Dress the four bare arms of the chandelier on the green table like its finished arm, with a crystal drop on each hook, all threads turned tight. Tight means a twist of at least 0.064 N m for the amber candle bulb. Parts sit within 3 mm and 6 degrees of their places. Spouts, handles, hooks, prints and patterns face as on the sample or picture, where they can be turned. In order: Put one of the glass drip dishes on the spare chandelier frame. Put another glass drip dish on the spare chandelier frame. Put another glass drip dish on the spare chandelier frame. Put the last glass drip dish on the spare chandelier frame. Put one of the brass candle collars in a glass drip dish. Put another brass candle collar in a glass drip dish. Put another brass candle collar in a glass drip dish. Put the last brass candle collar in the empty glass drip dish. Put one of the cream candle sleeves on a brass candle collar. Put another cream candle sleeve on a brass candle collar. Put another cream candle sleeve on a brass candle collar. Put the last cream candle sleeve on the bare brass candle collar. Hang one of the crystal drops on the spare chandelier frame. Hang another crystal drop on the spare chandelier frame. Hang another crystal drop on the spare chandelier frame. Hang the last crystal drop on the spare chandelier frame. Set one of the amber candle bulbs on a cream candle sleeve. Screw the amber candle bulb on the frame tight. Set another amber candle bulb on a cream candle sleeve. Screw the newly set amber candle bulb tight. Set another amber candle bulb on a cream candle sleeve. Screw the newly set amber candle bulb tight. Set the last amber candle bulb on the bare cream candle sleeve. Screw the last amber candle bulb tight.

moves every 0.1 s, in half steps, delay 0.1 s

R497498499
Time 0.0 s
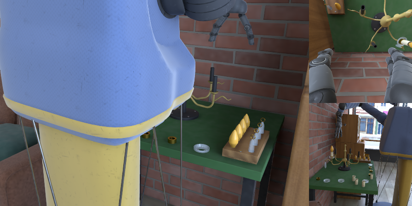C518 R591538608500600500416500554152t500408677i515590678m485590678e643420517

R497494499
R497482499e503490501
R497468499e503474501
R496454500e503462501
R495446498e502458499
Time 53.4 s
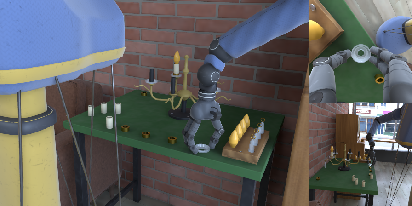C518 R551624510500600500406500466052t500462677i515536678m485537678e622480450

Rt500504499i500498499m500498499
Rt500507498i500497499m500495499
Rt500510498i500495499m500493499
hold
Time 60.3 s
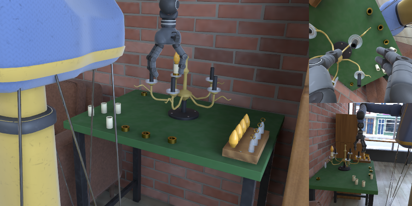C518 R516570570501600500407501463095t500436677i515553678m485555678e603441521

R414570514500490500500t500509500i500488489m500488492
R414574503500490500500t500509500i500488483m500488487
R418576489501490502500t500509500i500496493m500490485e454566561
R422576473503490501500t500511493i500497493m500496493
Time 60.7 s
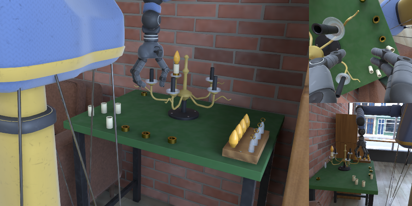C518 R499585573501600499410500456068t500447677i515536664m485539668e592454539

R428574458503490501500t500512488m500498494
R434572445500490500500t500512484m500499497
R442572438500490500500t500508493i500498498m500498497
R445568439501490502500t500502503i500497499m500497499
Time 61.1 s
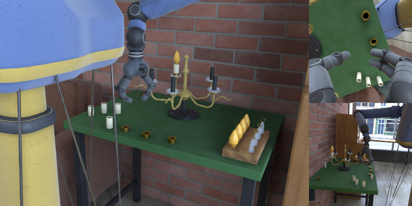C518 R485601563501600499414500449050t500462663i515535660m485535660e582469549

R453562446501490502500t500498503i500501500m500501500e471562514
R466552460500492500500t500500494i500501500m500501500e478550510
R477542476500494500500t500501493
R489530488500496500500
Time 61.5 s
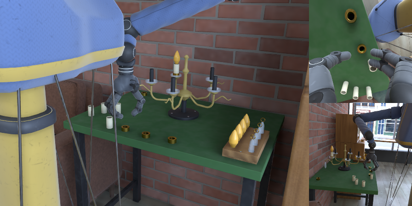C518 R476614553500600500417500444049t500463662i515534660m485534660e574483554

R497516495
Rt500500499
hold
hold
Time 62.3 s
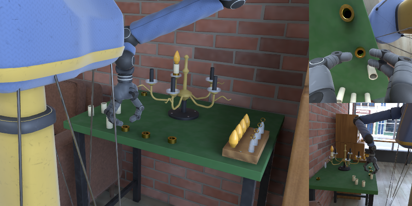C518 R476622553500600500418500443040t500468659i515531660m485531660e574490553

R498526501i500495500m500495500
R497518499i500495500m500495500
Rt500502500i500495500m500495500
Rt500502500i500495500m500495500
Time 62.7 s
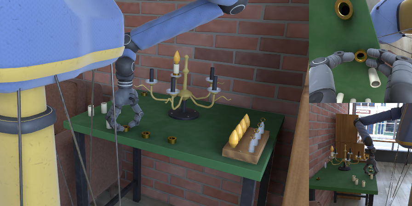C518 R476627553500600500418500443030t500473659i515525660m485525660e573494552

Rt500503500i500495500m500495500
Rt500499500i500495500m500501500
Rt500500499i500501500m500499500
Rt500502498i500500499m500498499
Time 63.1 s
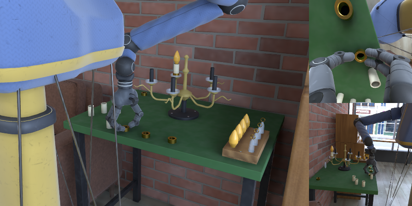C518 R476627553500600500418500443026t500473659i515521660m485523660e573495551

Rt500504498i500499499m500497499
Rt500503499
hold
Ri500498499
Rt500503499i500497499m500496499
hold
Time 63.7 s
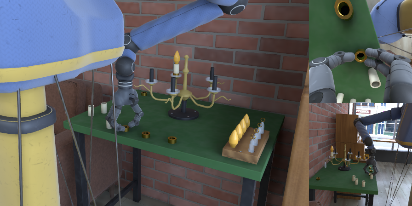C518 R476627553500600500418500443025t500474658i515521660m485522660e573495551

R499500498
Rt500504499i500497499
hold
hold
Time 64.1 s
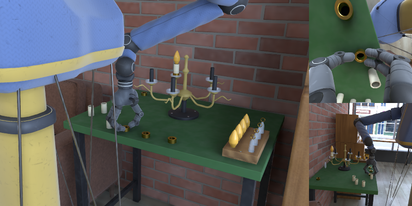C518 R476627553500600500418500443024t500474658i515521660m485521660e573495551

R497488499t500504499i500496499
R498470501t500505499m500496498e506474503
R506444503e515450503
R517422506t500504498e526432497
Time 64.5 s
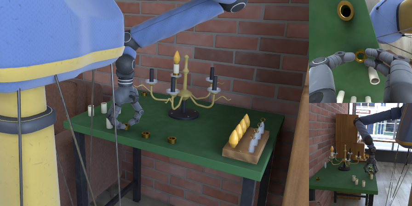C518 R476623553500600500418500443024t500475659i515521660m485521660e574492552

R529406511t500503499i500497499e536420487
R536396512e541408479
R542394513t500504498i500496498e546402472
R541394516e545404465
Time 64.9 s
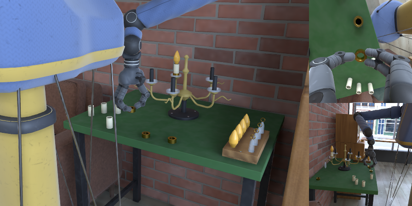C518 R484603555500600501418500443024t500475659i515521660m485521660e580476550

R544396517e545406458
R547396517e542406453
R551402517e547412441
R557406520e548414434
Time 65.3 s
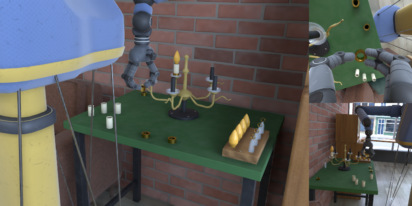C518 R494581559500600501418500443024t500475658i515521660m485521660e589455542

R568416523e549424424
R578428527
R585452528
R585472528t500503499
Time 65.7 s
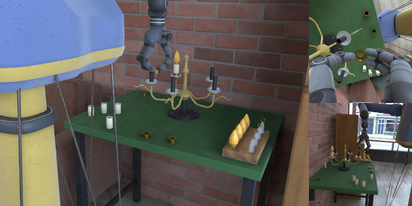C518 R509565564500600500418500443024t500475658i515521660m485521660e599439527

R570496522i500497498m500497498
R549510518
R525516511e512510481
R506516503i500497499m500497499e502508496
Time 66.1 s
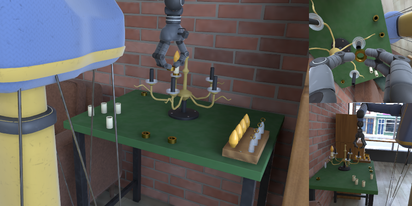C518 R523565568500600500418499443024t500474659i515521660m485521660e606438515

R497510499
hold
hold
hold
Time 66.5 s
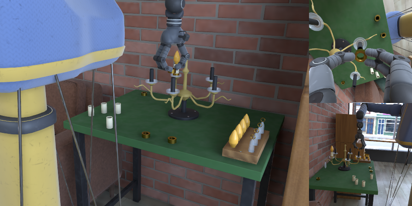C518 R523567568500600500418500443024t500475659i515521660m485522660e606438515

R502502496499500498500
R505508493498500497500
R505516493498500497500
R503520494498500497500
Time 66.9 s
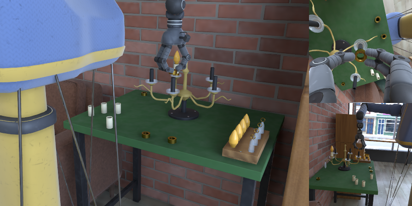C518 R525569567501600499418501443024t500475659i515521660m485522660e606439515

R500518496
R496518498
R497524499
R497532499
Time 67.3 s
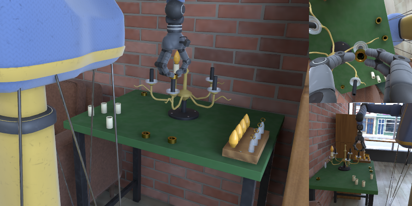C518 R525573567502600498418501443024t500475659i515521660m485522660e605442517

R497540499
R497546499e500534504
R497544499e503532501
R497534499e503526498
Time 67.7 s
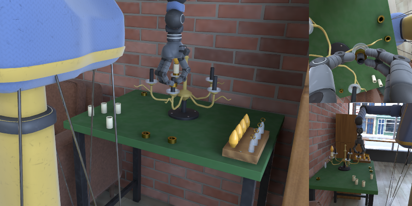C518 R525583567502600498418501443024t500475659i515521660m485522660e605448519

R499520498t500503499
R497512499i500497498
hold
hold
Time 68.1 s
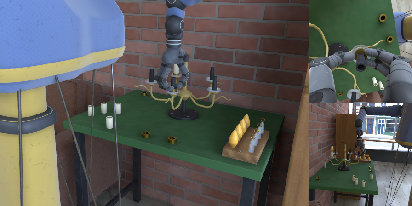C518 R525587567503600498418501443024t500474659i515521660m485522660e605452520

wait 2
Rt500502499i500498499
R497494499t500501500i500499500m500499500
R497484499t500499500i500501500m500501500
R497470499t500498500i500502500m500502500
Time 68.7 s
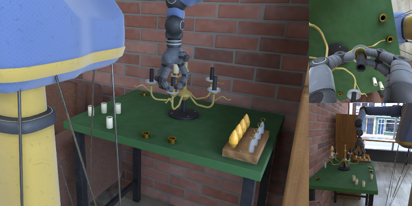C518 R525587567502600498418501443025t500474659i515521660m485522660e605452519

R497446499t500496500i500504500m500504500
R497424499t500491500i500511500m500511500e507448480
R496418500t500491500i500512500m500511500e505442481
R493430499500498500500t500494500e501452486
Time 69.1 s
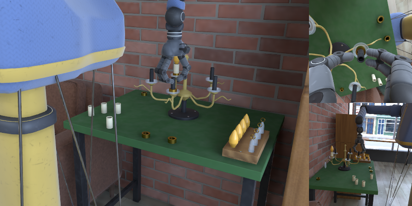C518 R525577567502600499418501443033t500470659i515525660m485526660e605445517

R476456498498496501500
R456480495498494501500
R432502493500492500500
R415520488500488500500
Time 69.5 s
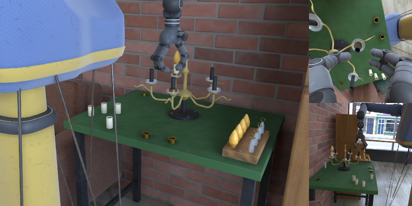C518 R521567566502600499419501441048t500464659i515534660m485534660e604438519

R411538477500486500500
R419550466500486500500e464546562
R439562449501486502500e478560538
R459570440501486502500e492570518
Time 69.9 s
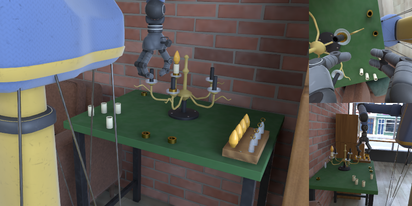C518 R504575562502600499425501434048t500464659i515534660m485534660e595445534

R478576432499484503500e506576499
R488578431501484502500e514580485
R494582432501486502500e517582477
R495578438501486502500
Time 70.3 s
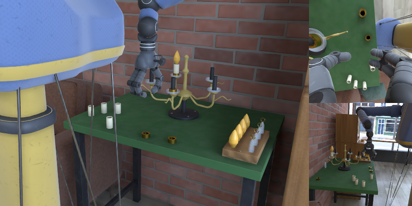C518 R498591549501600499433500426048t500464659i515534660m485534660e594461537

R495580450501486502500
R495578464501486502500
R497568479500488500500
R497554490500490500500e504546482
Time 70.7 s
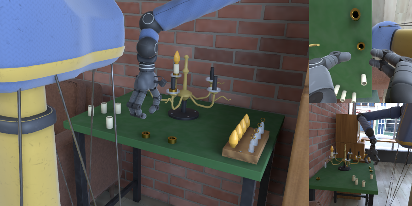C518 R498608538500600500441500419048t500464659i515534660m485534660e595477532

R497536499500492500500e504528486
R498520501e507516487
R497508499e508504491
hold
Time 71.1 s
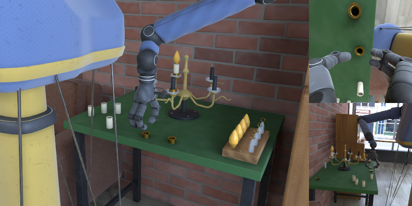C518 R498617537500600499446500416048t500464659i515534660m485534660e595485531

R497498499502500499500
hold
hold
R498512501t500504500i500496500m500496500
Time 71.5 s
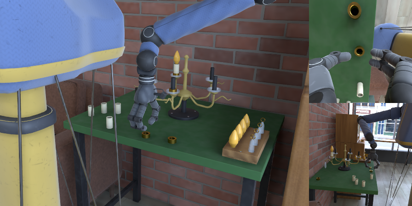C518 R498618537500600500446500416048t500464659i515534660m485534660e595485531

R499526503i500495500
R499534503t500504500m500495500
R498532501t500506500i500495500m500495500
R497526499501500502500i500495500m500495500
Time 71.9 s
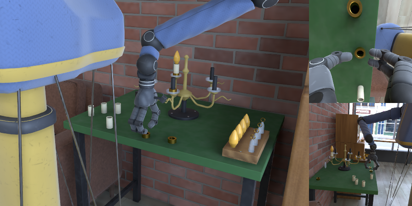C518 R498623538500600500446500416040t500468659i515530660m485531660e595489530

R497516499t500504500i500495500m500495500
R498508501t500503500i500495500m500495500
R497502499i500495500m500495500
Rt500503500i500495500m500495500
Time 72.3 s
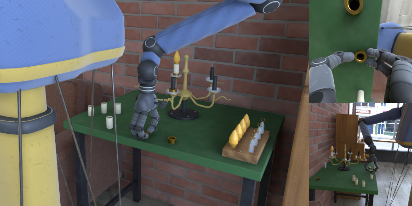C518 R498627538500600500446500416030t500473659i515525660m485525660e595492528

Rt500498500i500495501m500498500
Ri500499500m500500499
Rt500502499m500498499
Rt500505498i500499499m500497499
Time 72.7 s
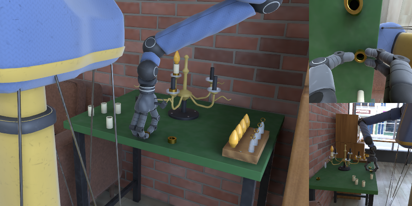C518 R498627538500600500446500416027t500472659i515520661m485522660e595492528

Rt500504498i500500499m500498499
Rt500503499i500499499m500498499
Rm500497499
R497496499i500498499
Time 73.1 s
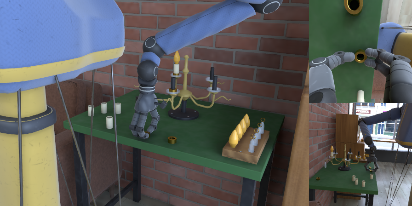C518 R498627538500600500446500416025t500474658i515521660m485522660e595492528

R497486499t500504499i500497499m500496499
R498470501m500495499
R498446501i500497499e505454509
R498424501m500495498
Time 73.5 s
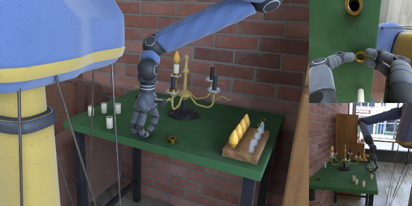C518 R498624538499600500446500416024t500474659i515521660m485522660e595490528

R498406501t500504498
R501396502t500505498i500496499
R507390505m500495497e515402498
R516392512
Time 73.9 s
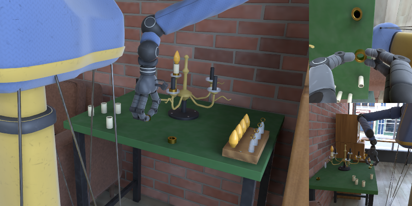C518 R499606538499600501446500416024t500474659i515521660m485521661e597476530

R529398518
R539402524
R548408528e533404440
R555412533
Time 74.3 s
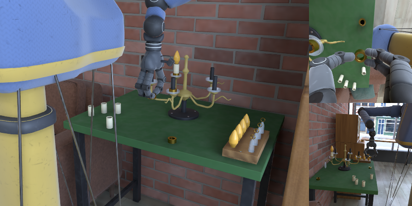C518 R505584541499600501446500416024t500474659i515520660m485521660e601455525

R559418535
R565422537
R571430540499500498500
R573436544e523450427
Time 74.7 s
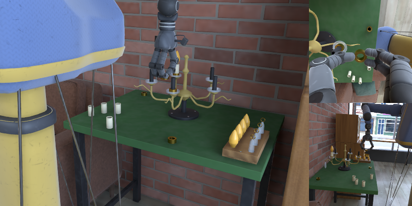C518 R518567549499600500446500416024t500474659i515520660m485521660e608438510

R578448548e518462435
R583460550e519476436
R588476549e517488445
R590490550
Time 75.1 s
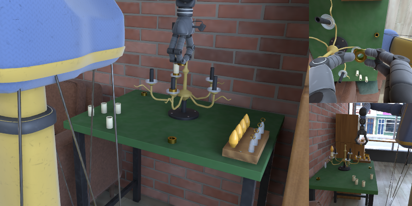C518 R535556559499600500446500416024t500474659i515520660m485521660e612429497

R590508553
R587522552
R582528548e507520492
R572528542e503516498
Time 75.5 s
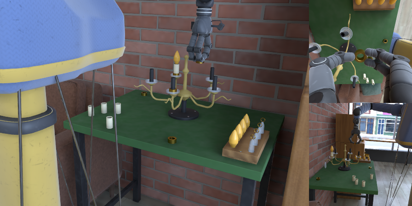C518 R554557569499600499446499416024t500474659i515520660m485521660e614431490

R554530531
R538532522
R519526512
R505518504
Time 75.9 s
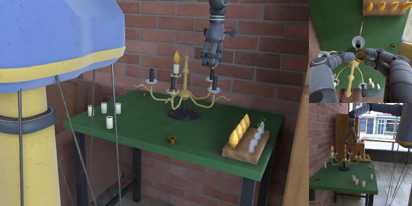C518 R568564577499600499446499416024t500474659i515520660m485521660e615434491

R497508499
hold
hold
hold
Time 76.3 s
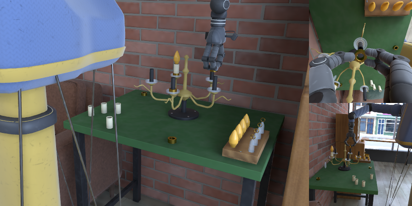C518 R569567577500600500446500416024t500474659i515520660m485521660e615436491

R502504496501500502500
R508510493500500504500
R509516492498500505500
R506518494498500505500
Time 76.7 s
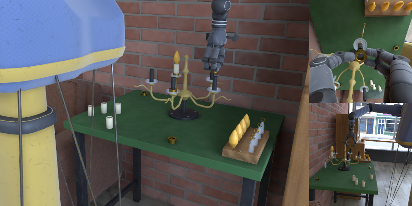C518 R570568577498600500446499416024t500474659i515520660m485521660e616437489

R501518497
R497518499
R497524499
R497532499e501518506
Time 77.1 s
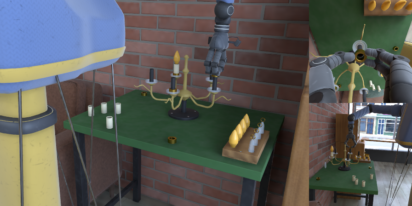C518 R571573576496600499446497416024t500474659i515520660m485521660e617440489

R497540499e500522509
R497546499e500528509
R496544498
R497534499
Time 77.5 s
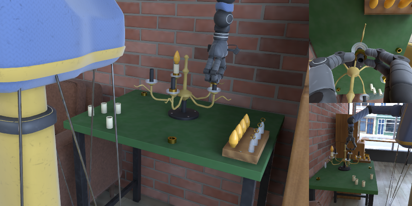C518 R571582576496600499446497416024t500474659i515520660m485521660e616445491

R497520499
R496512498
hold
hold
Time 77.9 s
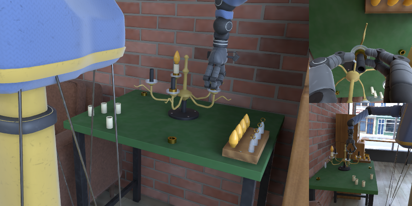C518 R571587576496600499446497416024t500474659i515520660m485521660e616448492

R497498499t500504499i500496498m500494497
hold
Rt500503500i500497499m500495498
Rt500501500i500499500m500498500
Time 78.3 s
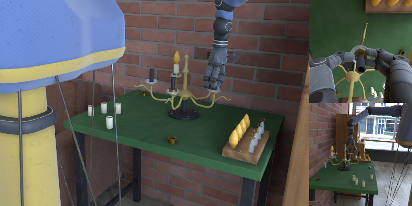C518 R571588576496600499446497416024t500474658i515520660m485521660e616448492

R497494499t500499500i500501500m500501500
R497484499t500498500i500502500m500502500
R497470499t500497500i500504500m500504500
R497444499t500495500i500507500m500507500
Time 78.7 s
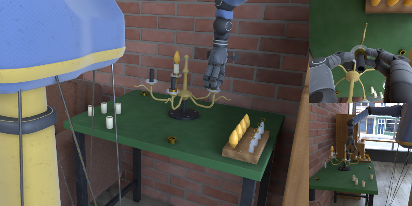C518 R571587576496600499446497416026t500473659i515521660m485522660e616448492

R496422500t500491501i500513500m500512500e499458487
R495416498e501454481
R492424493t500496500i500507500e498462485
R477446479e503476477
